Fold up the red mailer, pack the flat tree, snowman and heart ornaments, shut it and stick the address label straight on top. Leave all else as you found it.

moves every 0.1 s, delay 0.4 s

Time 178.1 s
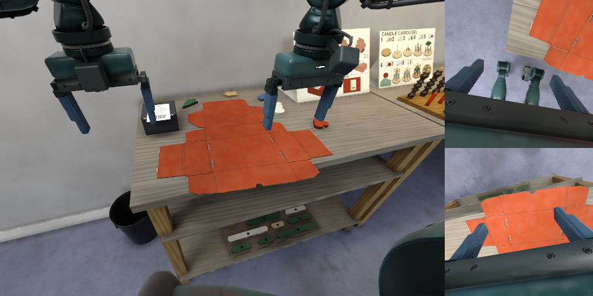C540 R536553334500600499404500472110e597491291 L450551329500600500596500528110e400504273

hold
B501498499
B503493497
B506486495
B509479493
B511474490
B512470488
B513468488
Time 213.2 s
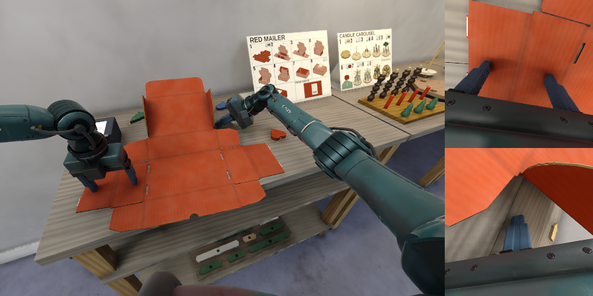C540 R493598404421559516442419511000e560566325 L427601333498600509597500524090e387520271

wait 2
R499502502
hold
R499502502
R490502499
R473503495
R469495489500499500500
R481481484500498499500
R495472480500496497500e518499498
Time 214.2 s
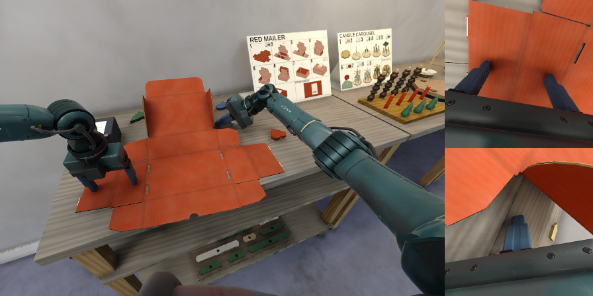C540 R493598405421559516442419511000e560565325 L427601333498600509597500524090e387520271

R502469476500494497500e520497498
R505473471500492496500
R508480466500491495500
R509487463499489494500
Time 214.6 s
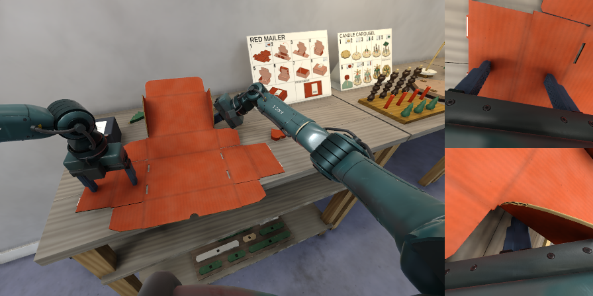C540 R483596400421559516442419510000e560566324 L427601333498600508597500524090e388520271

R509493460499488494500
R508498459499487494500
R508505459499486494500
R508511461498487494500
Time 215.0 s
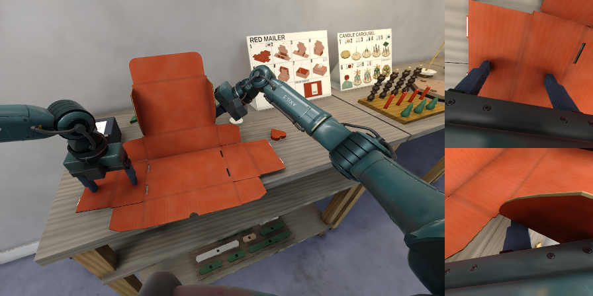C540 R486582386424564508436424502000e570565323 L427601333498600508597500524090e387520271

R508519463498489495500
R507523469499493497500
R505523477
R501518484498498500500
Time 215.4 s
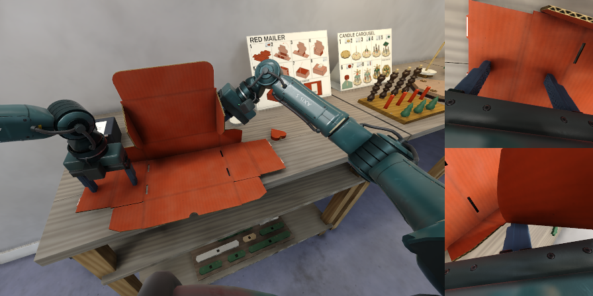C540 R489580370429570495430429491000e578565321 L427601333498600508597500524090e387520271

R498512491
R495504501
R492492513
R489483525498502501500
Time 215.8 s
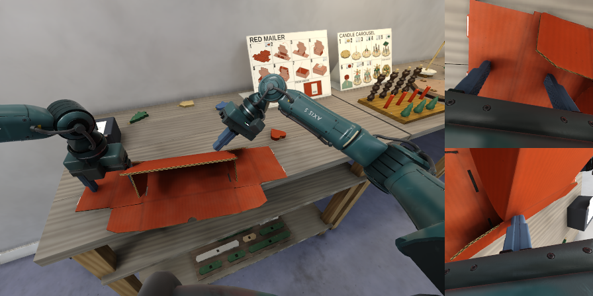C540 R494588354435574487428433482000e585568316 L427601333498600508598500521090e387520271

R489481533500507503500
R491486537500510504500
R490492540500512505500
R490498541501513506500
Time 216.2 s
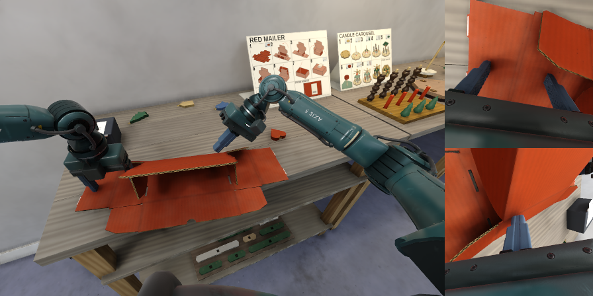C540 R493586355435574485428433482000e583568317 L427601333498600509598500520090e387521271

R491502541501512506500
R493506539500511505500
R495510536500509504500
R505512532501504497500
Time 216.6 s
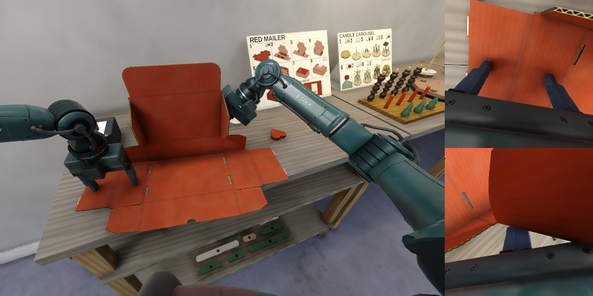C540 R489580369429571494430429491000e577564321 L427601333498600509598500520090e387521271

R520512525502496486500
R528512515502490479500
R530516507502488475500
R526521500502487474500
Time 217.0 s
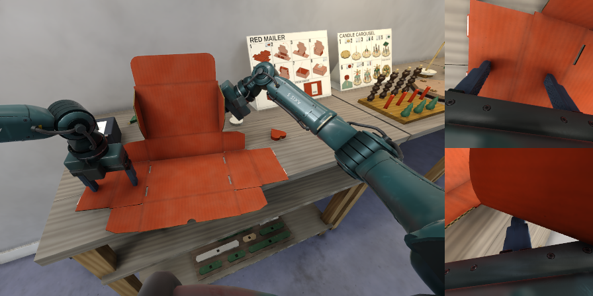C540 R487582385424565505435424502000e570564323 L427601333498600509598500520090e387521271

R520525494502488476500
R513521494501491482500
R505511498
hold
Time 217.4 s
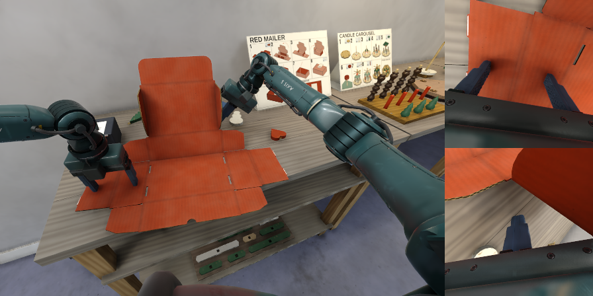C540 R497587392444583500417445490000e562555327 L427601333498600509598500520090e387521271

hold
hold
hold
hold
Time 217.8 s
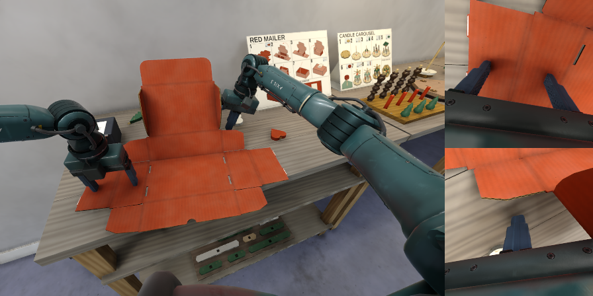C540 R504594389467594496408467478000e559552328 L427601333498600509598500520090e387521271

R498503501
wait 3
R502502513500496499500 L498513500
R504502521500494499500 L499508500
R502502514499496500500 L501506500500494500500
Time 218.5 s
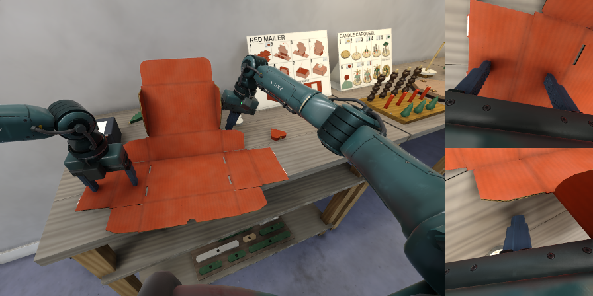C540 R504594389467594496408467478000e559552328 L427601333498600509598500520090e387521271

R501501505500498500500 L504506499500492500500
L507507498500492500500
L509507498500493500500
L509507498500493500500
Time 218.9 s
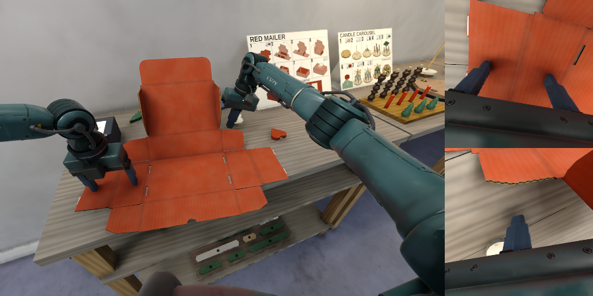C540 R505594394468595494409468473000e553549328 L427601332498600508598500522090e388520271

L509507498500494500500
hold
L504507499
hold
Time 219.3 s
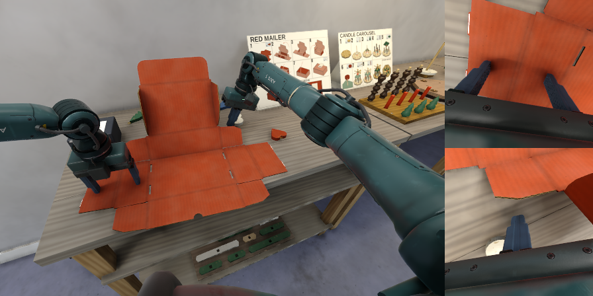C540 R505594395468595494410468472000e550547328 L430601332497600508595500531089e389520272

hold
hold
hold
R501500500
R501500499
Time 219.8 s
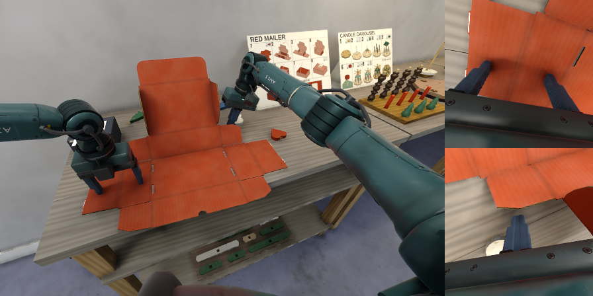C540 R505595395468595494410468472000e550547328 L431601332497600508594500534089e390519272

hold
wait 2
R504500491500501500500 L502511499
R508499480 L502515499
R510498475502502501500 L502518499
